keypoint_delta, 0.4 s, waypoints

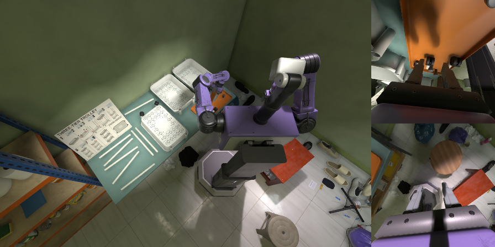R 598 1095 728, 0 98 18, 100 0 -1, 44. L 195 1182 812, -36 84 -41, 75 0 -66, 44. Base. Camera 1259, -2 90 44, 100 2 0

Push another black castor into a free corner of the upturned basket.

R500500500 L486510481493499500493499513 B500500500
